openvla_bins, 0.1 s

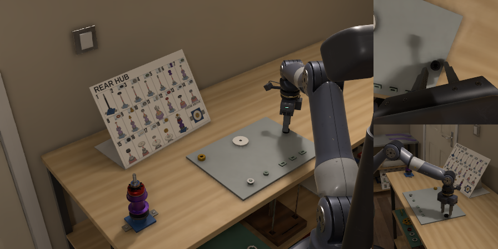R 369 1 1632, 4 84 54, 32 -52 79, 42. Base. Camera 938, -4 -84 -54

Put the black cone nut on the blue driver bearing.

128 131 130 128 128 128 96 128 128 128
